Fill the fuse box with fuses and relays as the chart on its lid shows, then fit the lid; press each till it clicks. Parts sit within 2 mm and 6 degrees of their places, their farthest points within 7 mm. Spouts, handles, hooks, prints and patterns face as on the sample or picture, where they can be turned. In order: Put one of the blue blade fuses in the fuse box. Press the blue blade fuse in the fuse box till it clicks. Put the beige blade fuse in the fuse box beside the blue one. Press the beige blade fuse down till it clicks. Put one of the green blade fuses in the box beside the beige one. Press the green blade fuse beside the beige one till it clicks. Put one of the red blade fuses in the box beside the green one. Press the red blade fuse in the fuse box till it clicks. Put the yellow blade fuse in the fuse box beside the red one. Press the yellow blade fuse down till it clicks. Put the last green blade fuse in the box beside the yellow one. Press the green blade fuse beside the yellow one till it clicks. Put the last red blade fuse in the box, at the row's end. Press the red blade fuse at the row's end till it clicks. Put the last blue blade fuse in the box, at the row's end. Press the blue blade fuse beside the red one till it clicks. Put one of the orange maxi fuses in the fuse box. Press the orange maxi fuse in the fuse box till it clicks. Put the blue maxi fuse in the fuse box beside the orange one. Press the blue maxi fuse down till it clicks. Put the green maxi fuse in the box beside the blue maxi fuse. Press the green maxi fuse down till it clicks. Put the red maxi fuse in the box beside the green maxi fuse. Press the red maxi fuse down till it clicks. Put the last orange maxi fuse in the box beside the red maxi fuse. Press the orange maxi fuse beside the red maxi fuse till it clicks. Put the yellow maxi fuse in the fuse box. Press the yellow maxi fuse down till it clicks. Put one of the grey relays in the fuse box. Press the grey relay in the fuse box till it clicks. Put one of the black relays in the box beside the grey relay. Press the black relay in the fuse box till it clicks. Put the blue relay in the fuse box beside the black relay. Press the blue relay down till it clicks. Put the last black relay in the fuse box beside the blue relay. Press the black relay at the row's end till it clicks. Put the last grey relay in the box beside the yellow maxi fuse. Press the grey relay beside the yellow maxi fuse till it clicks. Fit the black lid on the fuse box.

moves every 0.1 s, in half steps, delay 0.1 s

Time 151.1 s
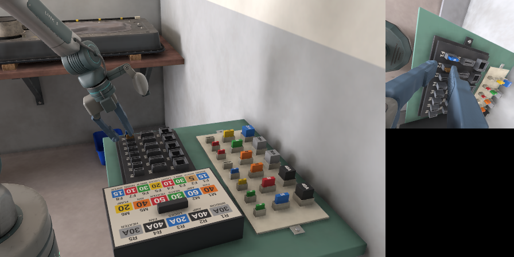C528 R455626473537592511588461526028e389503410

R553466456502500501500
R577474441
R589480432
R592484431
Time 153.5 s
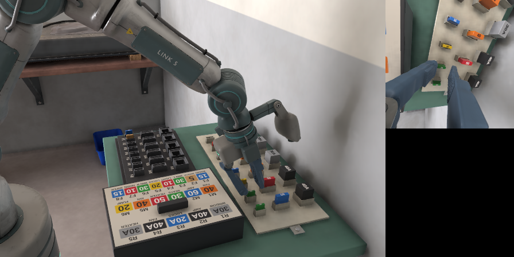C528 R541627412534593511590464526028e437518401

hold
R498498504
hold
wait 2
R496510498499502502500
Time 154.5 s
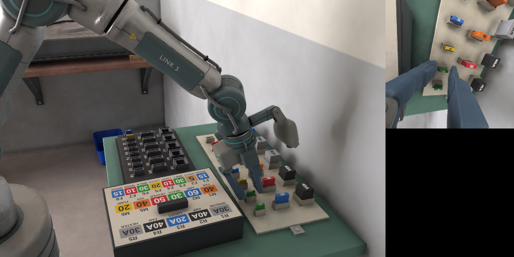C528 R540632412533594510590465526028e438519402

hold
hold
R498498499500500500472
hold
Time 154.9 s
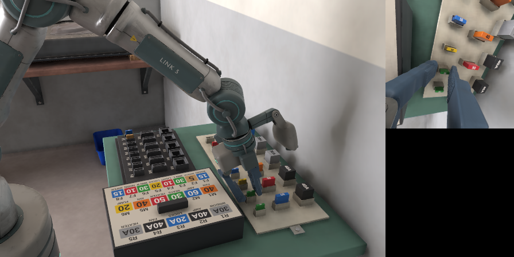C528 R540633412533594510590466526028e439520402

hold
hold
hold
hold
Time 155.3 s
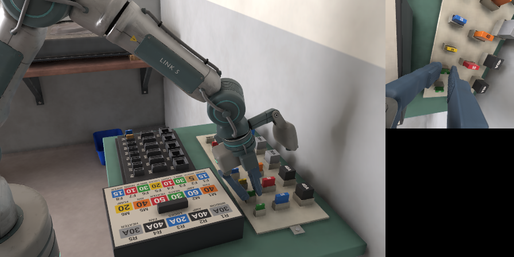C528 R540633412533594510590466526018e439520401

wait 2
R497478501
R495458502
R483444511
R464448524
R439456542
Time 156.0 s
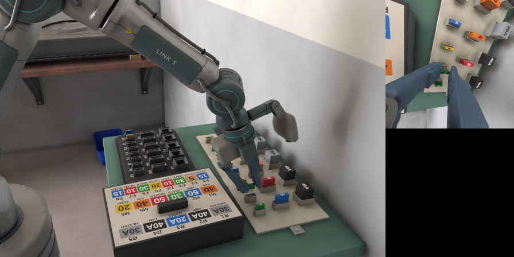C528 R539626413533594510590465526018e435517402

R417464557
R405472567
R402480568
R403488566502500501500
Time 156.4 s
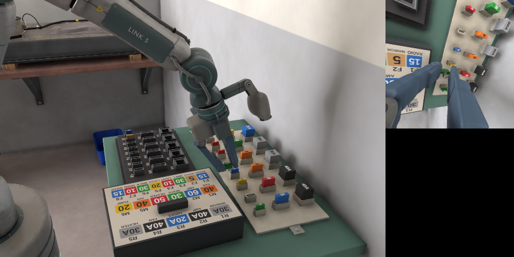C528 R524619423534594510590465526018e421510405

R402494568
R400496567
R402498568501498498500
R402500568
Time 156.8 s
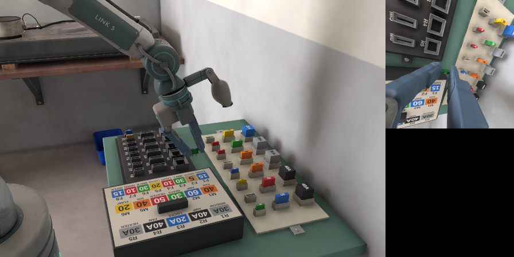C528 R504618437534594510590465525018e406505407

R402502568
R400504567502500501500
R403508566
R403512566
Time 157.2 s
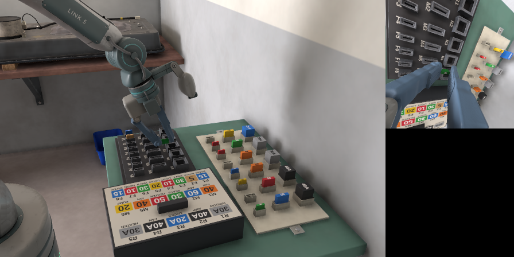C528 R484618451535593510589463526018e394503406

R406516565502500501500
R417518557
R434520546
R461518527
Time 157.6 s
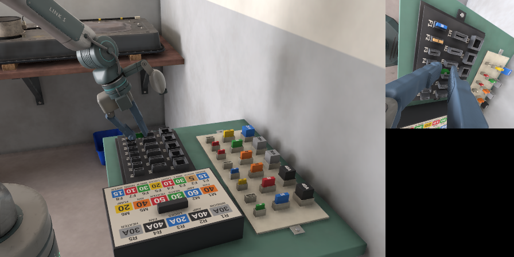C528 R466621464536593511589462525018e388502406

R480512512
R493506501
hold
hold
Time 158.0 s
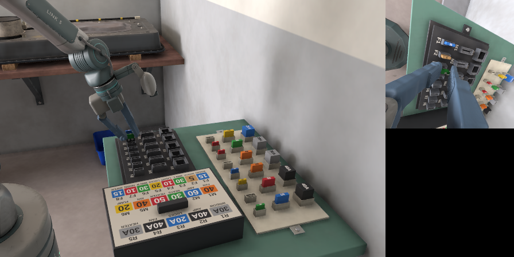C528 R460624468535593511590463525018e389502408

hold
hold
hold
R499498497
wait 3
R501500498501500498500
R500504500502500496500
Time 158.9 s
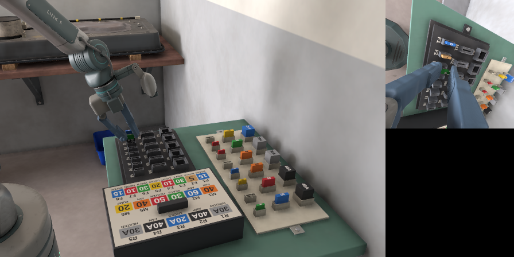C528 R460625467535593511590463525018e389502408

R498512499
R498518499
R499524497
R498528499
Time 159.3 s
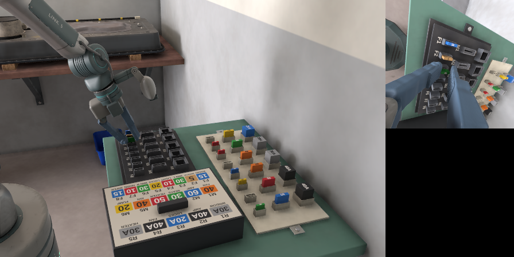C528 R461627467536592512589462525018e390502409

R496526498
hold
hold
R499508497
